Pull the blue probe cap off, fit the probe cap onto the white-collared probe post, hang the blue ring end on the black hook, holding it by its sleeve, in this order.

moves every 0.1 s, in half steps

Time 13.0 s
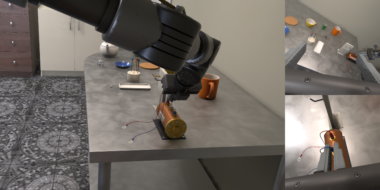C522 R532598486487571569598500519007e513528386 L421525567591540512526470408110e309533554

hold
hold
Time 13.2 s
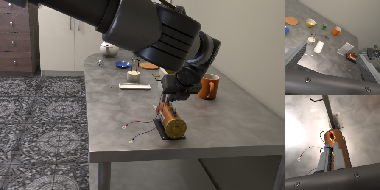C522 R532598486487571569598500519007e513528386 L421525567591540512526470408110e309533554

hold
hold
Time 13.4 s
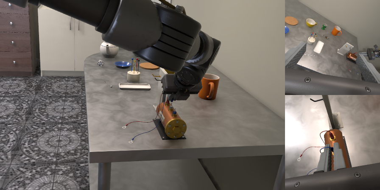C522 R532598486487571569598500519007e513528386 L421525567591540512526470408110e309533554

hold
hold
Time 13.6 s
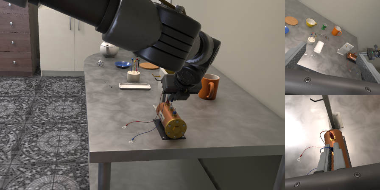C522 R532598487487571569598500519007e513528386 L421525567591540512526470408110e309533554

hold
hold
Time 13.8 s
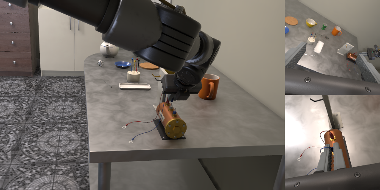C522 R532598486487571569598500519007e513528386 L421525567591540512526470408110e309533554

hold
hold
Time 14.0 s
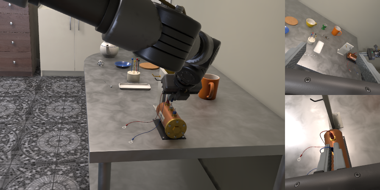C522 R532598486487571569598500519007e513528386 L421525567591540512526470408110e309533554

hold
hold
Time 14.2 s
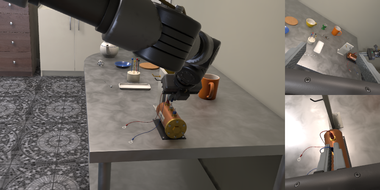C522 R532598487487571569598500519007e513528386 L421525567591540512526470408110e309533554

hold
hold
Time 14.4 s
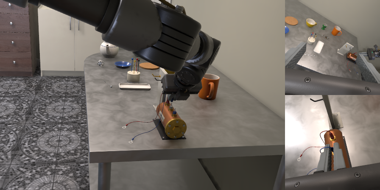C522 R532598486487571569598500519007e513528386 L421525567591540512526470408110e309533554

hold
hold
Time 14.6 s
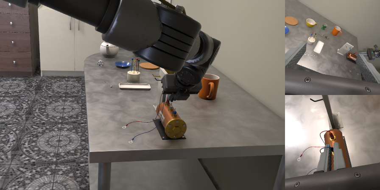C522 R532598486487571569598500519007e513528386 L421525567591540512526470408110e309533554

R500504500
R501508502
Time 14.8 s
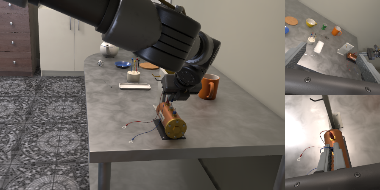C522 R532598487487571569598500519007e513528386 L421525567591540512526470408110e309533554

R501512502
R502514499
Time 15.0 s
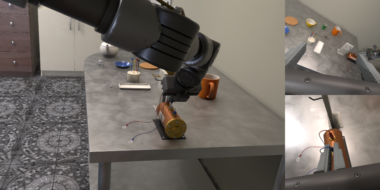C522 R532599487487571569598500519007e513529387 L421525567591540512526470408110e309533554

R499518498
R499524498
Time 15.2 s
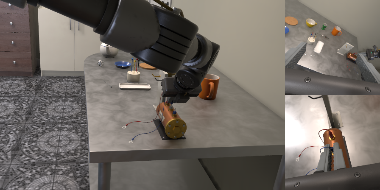C522 R532600487487570570598499519007e512530387 L420524566591540512526470408110e309533554

R500526500
R500528500
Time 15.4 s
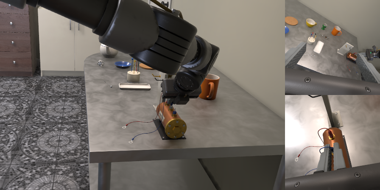C522 R532601487487570570598499519007e512530387 L420524566591540512526470408110e309533554

hold
hold
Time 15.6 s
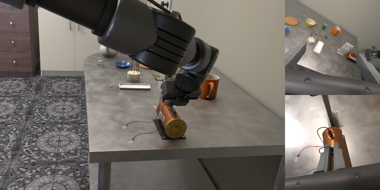C522 R532602487487570570598499519007e512531387 L420524566591540512526470408110e309533553

hold
hold
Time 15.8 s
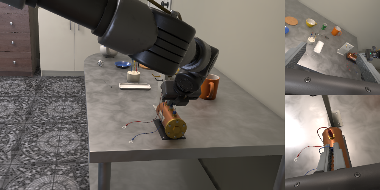C522 R532602487487570570598499519007e512531387 L420524566591540512526470408110e309533553

hold
hold
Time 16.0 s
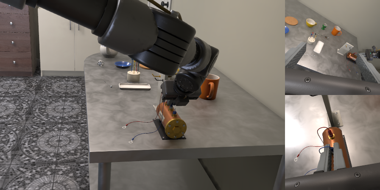C522 R532602487487570570598499519007e512531387 L420524566591540512526470408110e309533553

R499508498
R499500498
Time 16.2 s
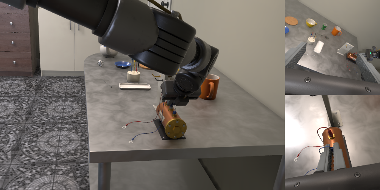C522 R532602487487570570598499519007e512531387 L420525567591540512526470408110e309533553

R499498498
R500498500498500501500
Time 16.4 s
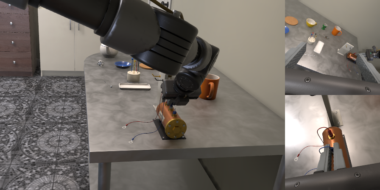C522 R532602487487571569598500519007e512530387 L421525567591540512526470408110e309533554

hold
hold
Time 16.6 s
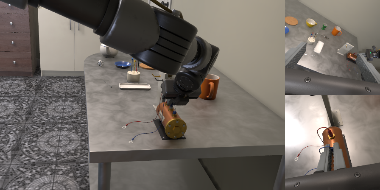C522 R532602487487571569598500519007e512530387 L421525567591540512526470408110e309533554

hold
hold
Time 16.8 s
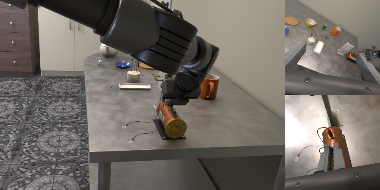C522 R532602487487571569598500519007e512530387 L421525567591540512526470408110e309533554

R499498498500500500517
hold
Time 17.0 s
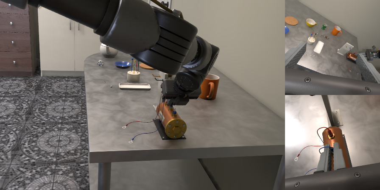C522 R532602487487571569598500519007e512530387 L421525567591540512526470408110e309533554

hold
hold
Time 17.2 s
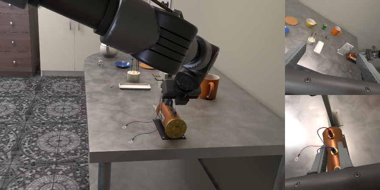C522 R532602487487571569598500519024e512530387 L421525567591540512526470408110e309533554

hold
hold
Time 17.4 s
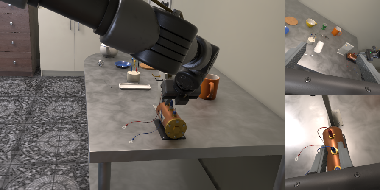C522 R532601487487571569598500519024e512530387 L421525567591540512526470408110e309533554

R502494495
R504484488
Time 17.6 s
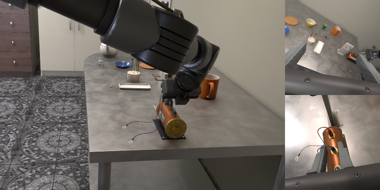C522 R533601486487571569598500519024e512530387 L421525567591540512526470408110e309533554

R503470475501504502500
R501458463499510509500
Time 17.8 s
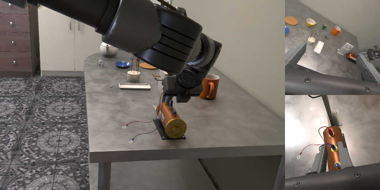C522 R533597483488571569599501517024e513529383 L421525567591540512526470408110e309533554

R497456460496520517500
R489466468494532528500
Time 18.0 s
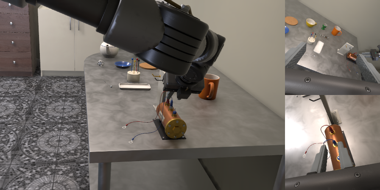C522 R533593479489571569599508508024e514527378 L421525566591540512526470408110e309533554

R480480478493544537500
R476488482493552542500
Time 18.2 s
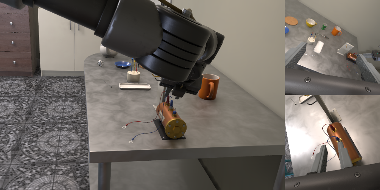C522 R530591477490572569597522491024e514528373 L421525567591540512526470408110e309533554

R473492481492556544500
R469496480492558546500
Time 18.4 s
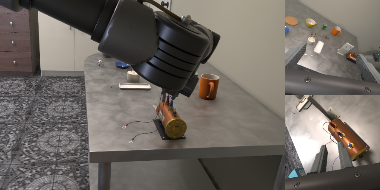C522 R527590475493572569589536471024e513530370 L421525567591540512526470408110e309533554

R469500480493558548500
R468504478495560547500
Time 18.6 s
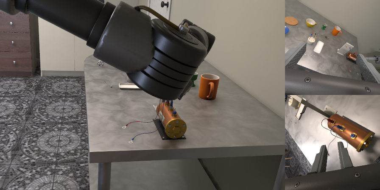C522 R524590473495573568573549453024e512533367 L421525567591540512526470408110e309533554

R469508476495560547500
R468510478496560545500
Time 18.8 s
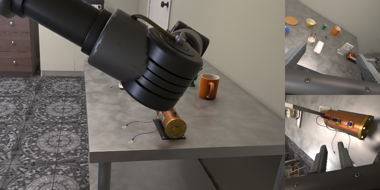C522 R521591470498573568553559438024e511536363 L421525567591540512526470408110e309533554

R466512479497558546500
R465518477499560546500
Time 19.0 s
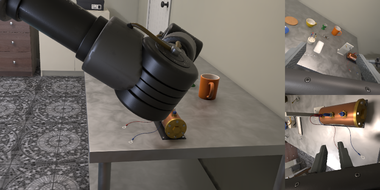C522 R517593468500574567528564429024e509539361 L421525567591540512526470408110e309533554

R467520476499560546500
R468522478501560545500
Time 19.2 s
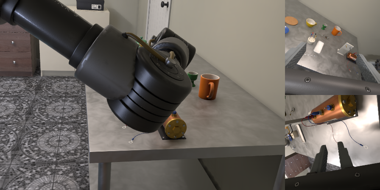C522 R514595466503574567502567425024e506543358 L421525567591540512526470408110e309533554

R470522479501560545500
R471526481502560544500
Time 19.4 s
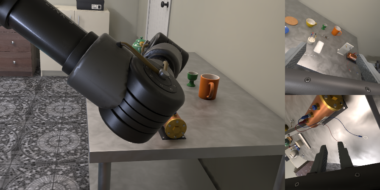C522 R511597464505575566476565428024e504546356 L421525567591540512526470408110e309533554

R472528483502560544500
R472530483502560544500
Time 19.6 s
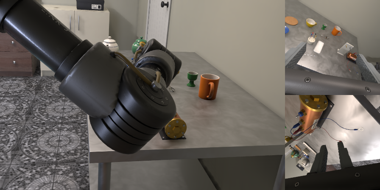C522 R508600462507575566451560437024e501550354 L421525567591540512526470408110e309533554

R474530484504560543500
R478532487506562543500
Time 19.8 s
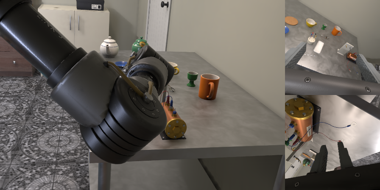C522 R506603460510576565430551451024e498554353 L421525567591540512526470408110e309533554

R481532490506560543500
R484532491506560543500
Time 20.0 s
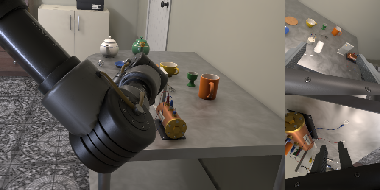C522 R504607459512576564414540469024e494558352 L421525567591540512526470408110e309533554

R487534494508562542500
R490534497510562541500
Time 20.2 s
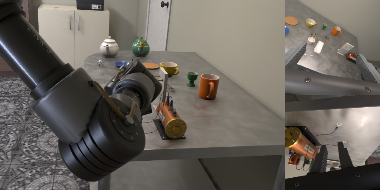C522 R503610459515576563404527490024e491561351 L421525567591540512526470408110e309533554

R491534499509560539500
R494530500508554538500
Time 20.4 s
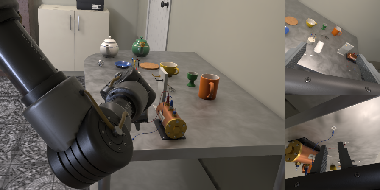C522 R502614459517576562401513511024e486565351 L421525567591540512526470408110e309533554

R497524503507544529500
R499518503506530519500
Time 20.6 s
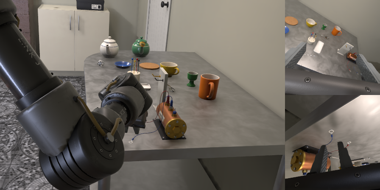C522 R502616459519577561403503525024e483568352 L421525567591540512526470408110e309533554

R498510501502518510500
hold
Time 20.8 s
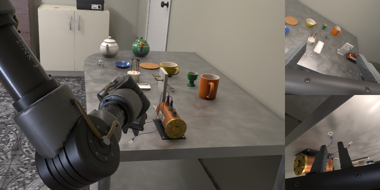C522 R501617459520577561405500530024e481569352 L421525567591540512526470408110e309533554

hold
hold
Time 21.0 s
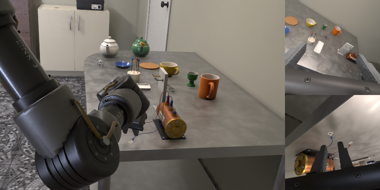C522 R501617459520577561405500531024e481570352 L421525567591540512526470408110e309533554

hold
hold
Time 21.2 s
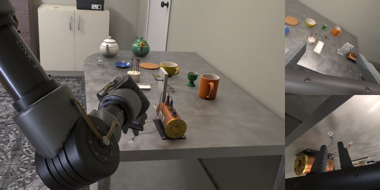C522 R501617459520577561405500530024e481569352 L421525567591540512526470408110e309533554

hold
R503510507501502502496
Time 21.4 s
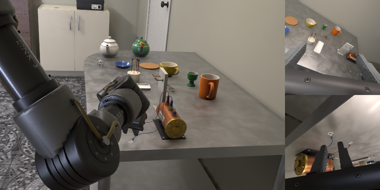C522 R501617459520577561405500530024e481569352 L421525567591540512526470408110e309533554

R506520515501504502500
R506528521500506500500
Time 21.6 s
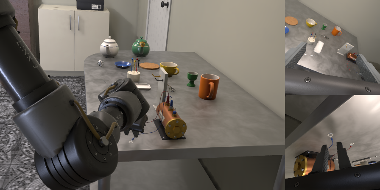C522 R502619461520577561405499532020e481570354 L421525567591540512526470408110e309533554

R506528521502506499500
R505524517
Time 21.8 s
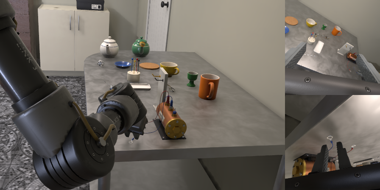C522 R503622463521577561406499534020e479572356 L421525567591540512526470408110e309533554

R505516513
R505508507
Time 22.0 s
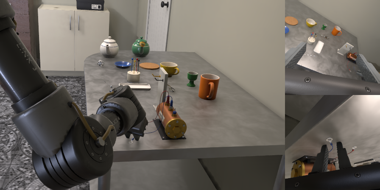C522 R503624465522576561406499534020e479572357 L421525567591540512526470408110e309533554

hold
R500500500
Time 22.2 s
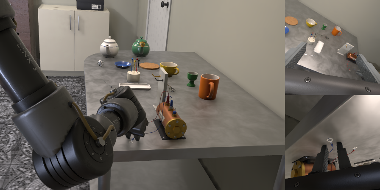C522 R503624465522576561406499534020e479573358 L421525567591540512526470408110e309533554

R500500500500500500480
hold
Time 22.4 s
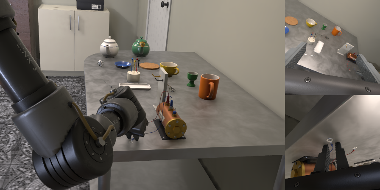C522 R503624465522576561406499534007e479573358 L421525567591540512526470408110e309533554

hold
hold
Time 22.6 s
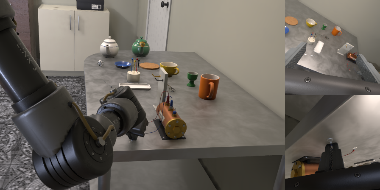C522 R503624465522576561406499534003e479573358 L421525567591540512526470408110e309533554

hold
hold
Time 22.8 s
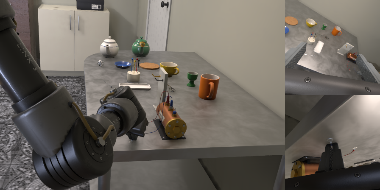C522 R503624465522576561406499534003e479573358 L421525567591540512526470408110e309533554

hold
hold
